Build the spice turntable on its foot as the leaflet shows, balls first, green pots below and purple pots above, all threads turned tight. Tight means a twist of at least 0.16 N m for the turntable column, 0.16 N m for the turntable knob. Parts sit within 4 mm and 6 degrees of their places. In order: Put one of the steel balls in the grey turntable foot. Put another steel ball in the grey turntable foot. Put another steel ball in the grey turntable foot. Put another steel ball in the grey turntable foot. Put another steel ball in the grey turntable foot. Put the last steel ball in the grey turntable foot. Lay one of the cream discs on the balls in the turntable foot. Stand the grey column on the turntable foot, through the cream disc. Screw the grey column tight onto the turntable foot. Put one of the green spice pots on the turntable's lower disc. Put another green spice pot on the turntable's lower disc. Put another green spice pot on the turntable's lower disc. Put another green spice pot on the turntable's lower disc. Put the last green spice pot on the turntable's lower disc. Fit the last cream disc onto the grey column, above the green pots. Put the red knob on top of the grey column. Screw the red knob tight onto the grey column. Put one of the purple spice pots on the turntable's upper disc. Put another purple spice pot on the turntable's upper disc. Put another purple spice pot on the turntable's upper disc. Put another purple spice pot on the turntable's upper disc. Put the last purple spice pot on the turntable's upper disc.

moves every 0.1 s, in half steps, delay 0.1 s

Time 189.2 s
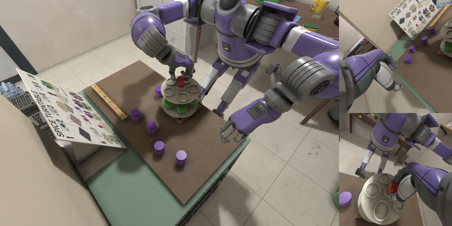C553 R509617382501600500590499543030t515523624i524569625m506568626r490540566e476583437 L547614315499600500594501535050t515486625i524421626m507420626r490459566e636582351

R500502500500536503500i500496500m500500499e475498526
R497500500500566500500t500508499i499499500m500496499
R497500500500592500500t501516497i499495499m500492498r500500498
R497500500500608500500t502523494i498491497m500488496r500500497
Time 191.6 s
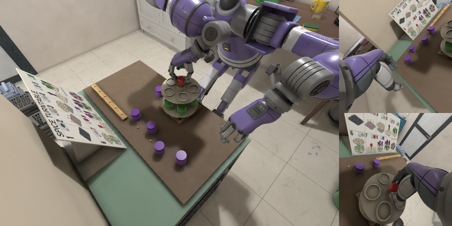C553 R509617381500600500405500531026t515525624i524566625m505567625r489543556e490558433 L547614314499600500594501535050t515486625i524421626m507420626r490459566e636583351

Rt500518495i499492498m500489496
R500500500t500514496i499493498m500491497
Rt500505499i500498499m500497499
R500500500500498500500t500499500i500501500m500501500
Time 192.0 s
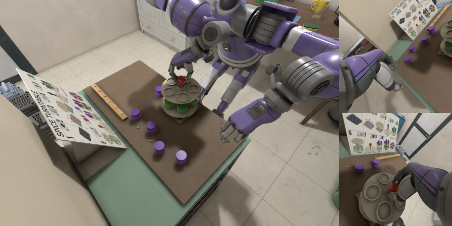C553 R509617382500600500405500532026t515525624i524566625m505566625r489543556e490558433 L547614314499600500594501535050t515486625i524421626m507420626r490459566e636583351

R500500500500494500500i500502500
R500500500500484500500t500499500i500502500m500502500
R500500500500450500500t500498500i500502500m500502500
R500500500500412500500t500495500i500505500m500507500r500499502
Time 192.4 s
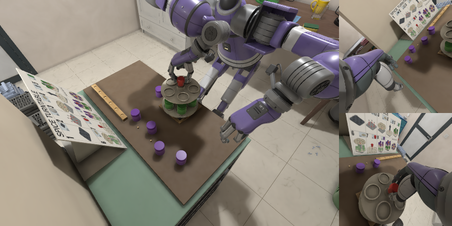C553 R509617382500600500404500527030t515523625i524568625m506568626r489543556e490557434 L547614315499600500594501535050t515486625i524421626m507420626r490459566e636583351

R499498501500392500500t500494500i500506500r500499505
R499498501499390499500t500497500r501497506e436500569
R500500500499388499500m501502500r501498506
R501500501499388499500r501499505e432522582
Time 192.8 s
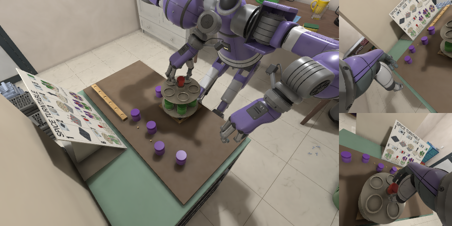C553 R509617382500600500409500458042t515518624i524574625m506575626r489541560e479557445 L547614315499600500594501535050t515486625i524421626m507420626r490459566e636583351

R501500501499390499500r500500504
R500500500499392499500e446538576
R497500500500394500500
R497500500500398497500
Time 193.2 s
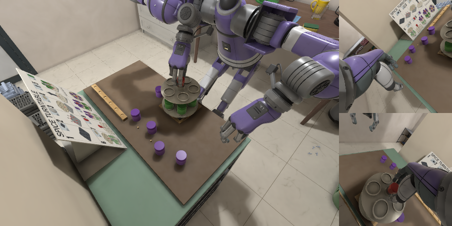C553 R509617382500600500469500405042t515518624i524575625m506575626r490540565e466563461 L547614315499600500594501535050t515486625i524421626m507420626r490459566e636583352

R499502499500400497500
R497500497500404497500
R499500499500402497500e492572482
R499500499500398497500
